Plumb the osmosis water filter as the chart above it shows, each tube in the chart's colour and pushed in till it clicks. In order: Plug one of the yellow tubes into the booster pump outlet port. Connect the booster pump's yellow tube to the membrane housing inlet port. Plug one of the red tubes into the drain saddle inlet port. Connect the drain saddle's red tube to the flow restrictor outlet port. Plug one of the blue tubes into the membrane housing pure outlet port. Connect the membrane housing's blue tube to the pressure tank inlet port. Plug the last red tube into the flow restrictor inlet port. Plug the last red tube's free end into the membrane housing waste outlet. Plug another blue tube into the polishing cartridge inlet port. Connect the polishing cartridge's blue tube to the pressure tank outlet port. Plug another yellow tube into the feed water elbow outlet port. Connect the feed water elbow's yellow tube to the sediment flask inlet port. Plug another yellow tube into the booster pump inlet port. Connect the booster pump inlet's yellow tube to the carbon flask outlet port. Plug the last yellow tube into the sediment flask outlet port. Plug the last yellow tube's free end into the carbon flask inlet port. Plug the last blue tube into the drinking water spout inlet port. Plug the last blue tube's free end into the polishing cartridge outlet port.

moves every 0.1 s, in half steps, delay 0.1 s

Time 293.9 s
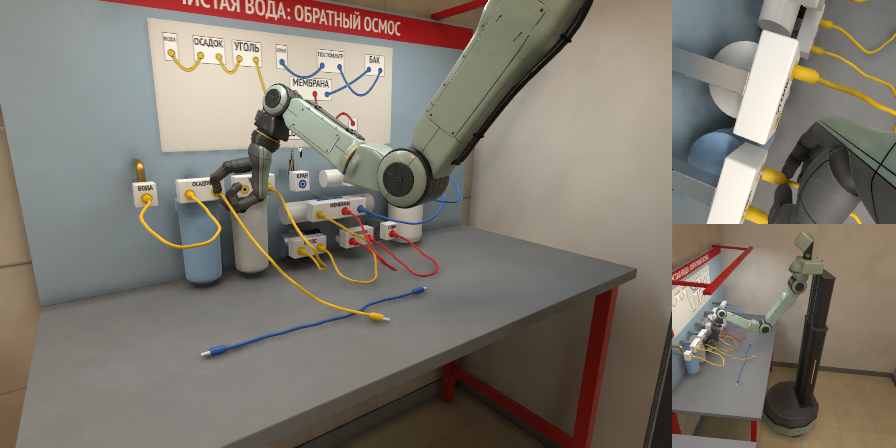C514 R434539479410541484538590520000t522542629i525569631m508553589r486548580e536521426

Rt500503498i500495497
Rt502514492i503485491m500500497r500501497
Rt503522486i505477485m500500496r500500496
Rt504525484i506475483
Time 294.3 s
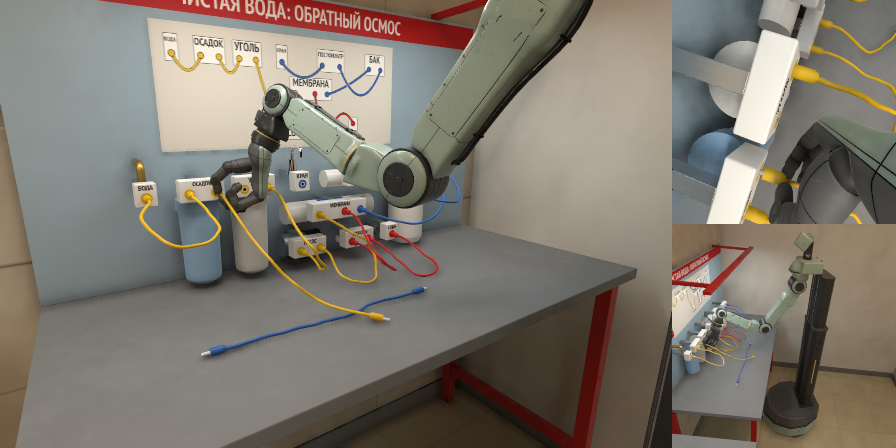C514 R434539478410541484538590520000t522544628i525567630m508553588r486548579e536521426

R497498501t504524485m500500496r500500497
R495496502m500500496r500500497
R493494508m500500496r500500497
R491494513i505476484m500500496r500501497
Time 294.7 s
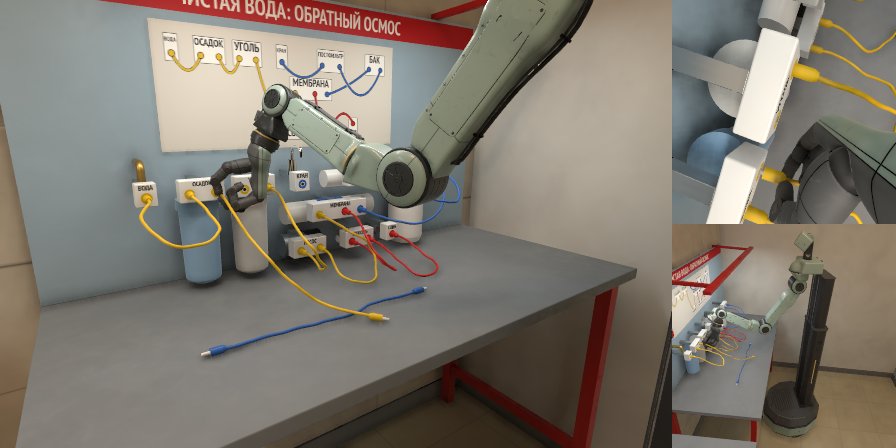C514 R434539478410541484538590520000t523545627i525566630m508553583r486549574e535521426

R487494520m500500496r500501497
R484494525r500501497
R486494526m500501497r500501497
R486494526r500501497
